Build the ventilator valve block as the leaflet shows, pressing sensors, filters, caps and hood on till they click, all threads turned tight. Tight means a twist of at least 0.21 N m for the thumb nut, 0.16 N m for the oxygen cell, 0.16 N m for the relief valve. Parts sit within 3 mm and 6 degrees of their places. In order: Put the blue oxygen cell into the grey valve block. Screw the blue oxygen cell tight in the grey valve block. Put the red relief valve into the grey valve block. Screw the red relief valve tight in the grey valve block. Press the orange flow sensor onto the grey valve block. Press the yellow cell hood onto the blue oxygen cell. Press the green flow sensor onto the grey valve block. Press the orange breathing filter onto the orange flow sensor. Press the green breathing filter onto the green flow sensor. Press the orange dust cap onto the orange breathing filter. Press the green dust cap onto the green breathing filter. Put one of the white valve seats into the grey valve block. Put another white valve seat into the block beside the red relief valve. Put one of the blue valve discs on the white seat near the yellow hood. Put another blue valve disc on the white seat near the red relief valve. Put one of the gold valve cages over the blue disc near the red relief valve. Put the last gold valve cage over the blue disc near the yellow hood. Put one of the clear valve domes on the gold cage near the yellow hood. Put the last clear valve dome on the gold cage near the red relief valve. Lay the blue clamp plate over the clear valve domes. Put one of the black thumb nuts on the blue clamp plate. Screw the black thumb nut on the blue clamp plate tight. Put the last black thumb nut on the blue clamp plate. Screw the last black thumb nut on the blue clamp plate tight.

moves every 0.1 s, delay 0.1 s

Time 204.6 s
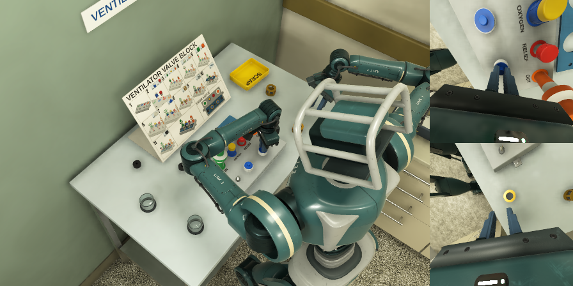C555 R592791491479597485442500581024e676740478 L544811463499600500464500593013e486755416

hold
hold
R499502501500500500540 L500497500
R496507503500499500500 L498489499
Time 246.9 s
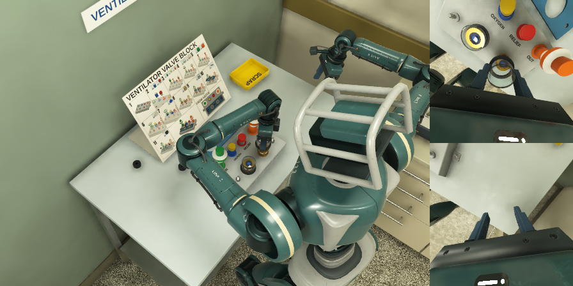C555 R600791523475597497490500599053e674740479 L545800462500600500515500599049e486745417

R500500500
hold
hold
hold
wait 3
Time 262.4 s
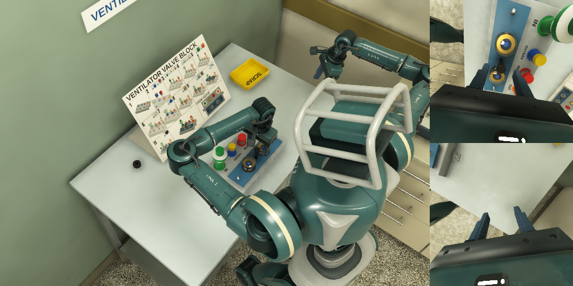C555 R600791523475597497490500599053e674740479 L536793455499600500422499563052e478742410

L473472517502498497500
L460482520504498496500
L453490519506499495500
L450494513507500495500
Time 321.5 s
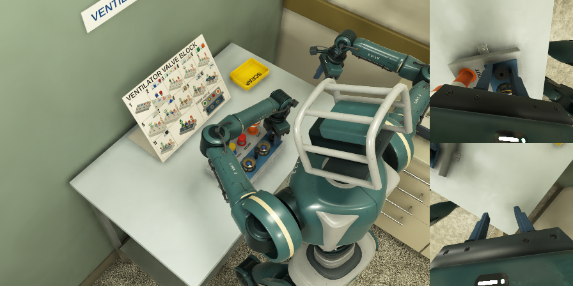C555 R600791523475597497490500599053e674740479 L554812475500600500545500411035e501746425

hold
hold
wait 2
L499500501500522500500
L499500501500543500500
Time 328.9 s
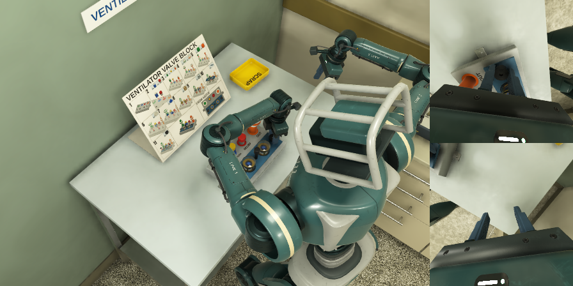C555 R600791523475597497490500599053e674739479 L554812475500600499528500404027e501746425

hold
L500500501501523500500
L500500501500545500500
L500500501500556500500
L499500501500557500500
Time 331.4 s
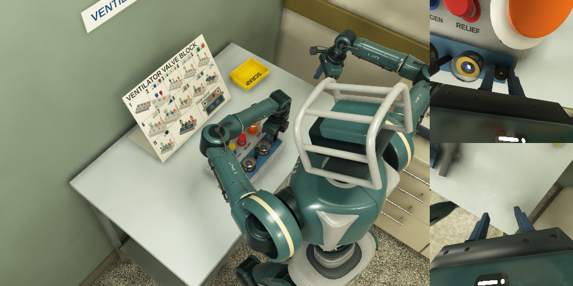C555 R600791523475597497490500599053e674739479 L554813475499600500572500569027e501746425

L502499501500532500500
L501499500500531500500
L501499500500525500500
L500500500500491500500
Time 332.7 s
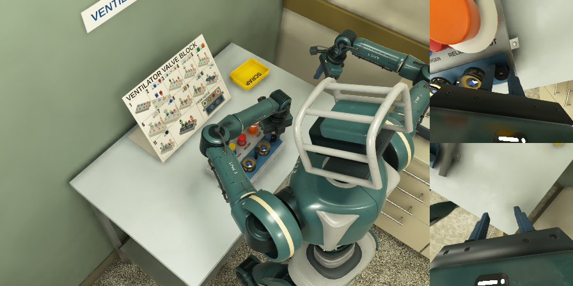C555 R600791523475597497490500599053e674739479 L554813475500600500594500534027e500746425

hold
L500500500500502500510
hold
hold
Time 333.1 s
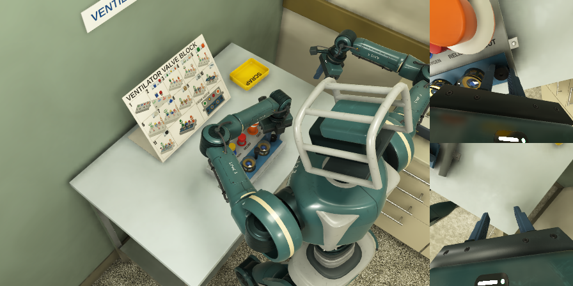C555 R600791523475597497490500599053e674739479 L554813475500600500595500533037e501746425

hold
L500494500
L500484500
L497474498499499500540
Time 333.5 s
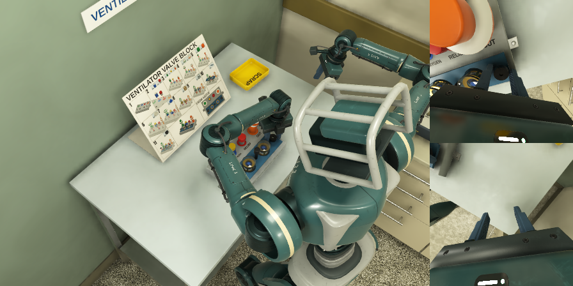C555 R600791523475597497490500599053e674739479 L554810475500600500595500532037e500744425

L491468494498497500540
L482465487498494499539
L472468476497492499500
L466474467496490499500
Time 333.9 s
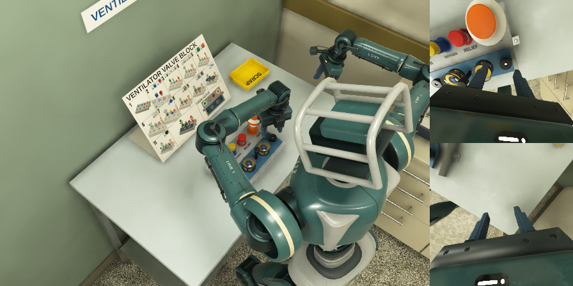C555 R600791523475597497490500599053e674739479 L547796470501600497592500539067e492737421

L465479462497490499500
L464485460499491499500
L463489459500492500500
L461493459500491501500
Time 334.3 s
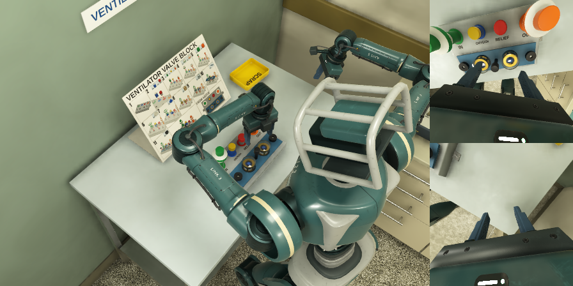C555 R600791523475597497490500599053e674739479 L534790456502600496587500550079e475733406

L460495460500491501500
L458497462501491501500
L456498464501490501500e472497448
L454499466501490501500
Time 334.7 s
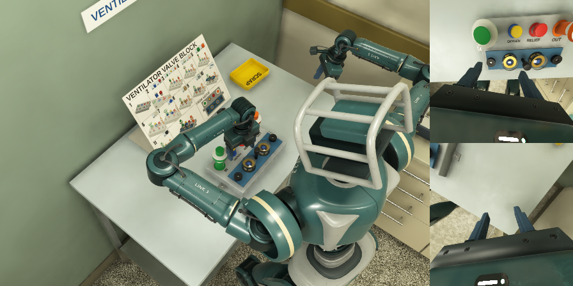C555 R600791523475597497490500599053e674739479 L517787439502600498580500560079e461732386

L453499468500490501500
L456500472500490501500
L461501476500491501500
L469504480500493501500
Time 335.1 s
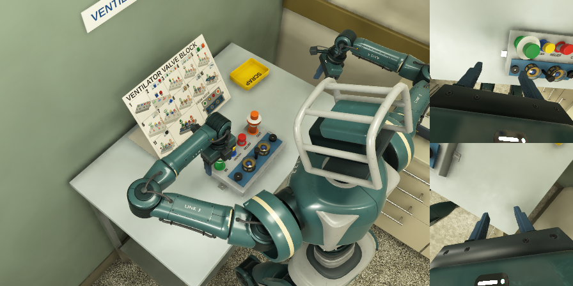C555 R600791523475597497490500599053e674739479 L499787427501600500570500571079e454734365

L478506485500495501500
L486506491500497501500
hold
hold
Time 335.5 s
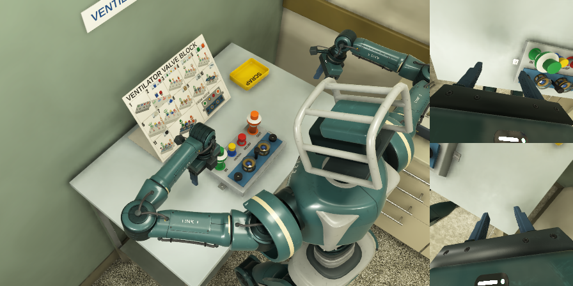C555 R600791523475597497490500599053e674739479 L490789421500600500566500576079e453736357

hold
L500500500
hold
hold
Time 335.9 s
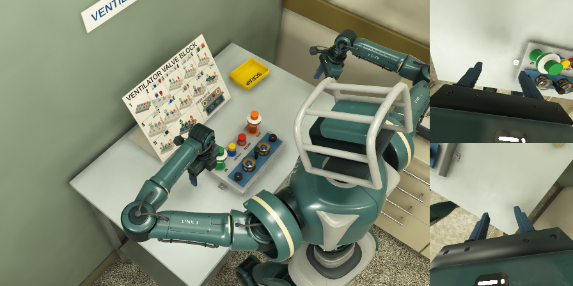C555 R600791523475597497490500599053e674739479 L491789421500600500566500575079e453736357

hold
hold
hold
hold
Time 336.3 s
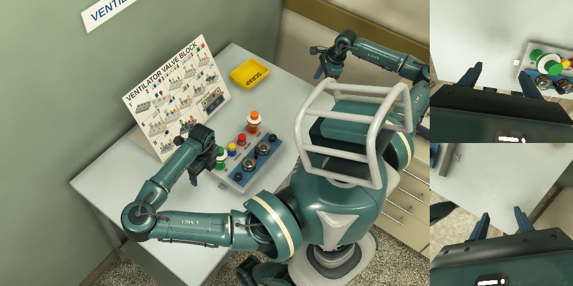C555 R600791523475597497490500599053e674739479 L491789421500600500566500576079e453736357

hold
hold
hold
hold
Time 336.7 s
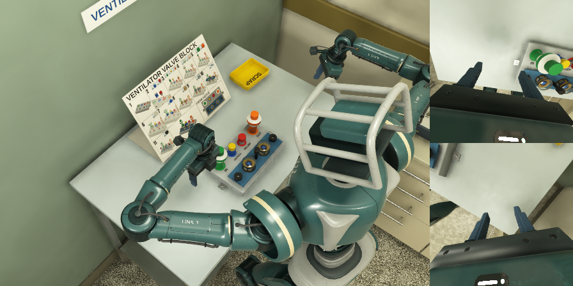C555 R600791523475597497490500599053e674739479 L491789421500600500566500576079e453736357

done
